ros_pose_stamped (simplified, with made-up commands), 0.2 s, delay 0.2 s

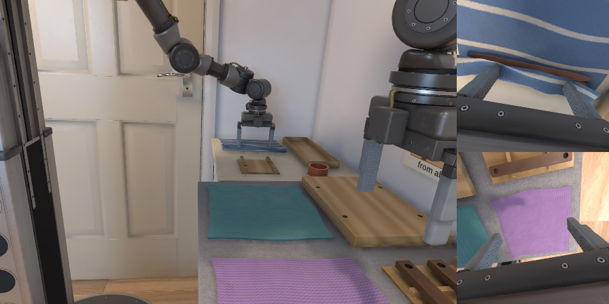R 519 -402 180, 0 0 -100, 0 -100 0, 110. L 540 374 26, 0 0 -100, 100 -9 0, 108. Base. Camera 267 -686 335, 15 94 -30, 99 -15 5
right_pose: {position: {x: 0.5189, y: -0.4021, z: 0.1797}, orientation: {x: -1.000, y: 0.000, z: 0.000, w: 0.000}}
right_gripper: {position: 0.1100}
left_pose: {position: {x: 0.5398, y: 0.3736, z: 0.0258}, orientation: {x: -0.739, y: -0.674, z: -0.002, w: 0.001}}
left_gripper: {position: 0.1084}
base: {forward: 0.0000, left: 0.0000, turn_left: 0.000}

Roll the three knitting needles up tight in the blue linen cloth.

right_pose: {position: {x: 0.5193, y: -0.4016, z: 0.1797}, orientation: {x: -1.000, y: 0.000, z: 0.000, w: 0.000}}
left_pose: {position: {x: 0.5431, y: 0.4085, z: 0.0236}, orientation: {x: -0.739, y: -0.674, z: -0.003, w: 0.000}}
base: {forward: -0.0001, left: 0.0000, turn_left: 0.000}
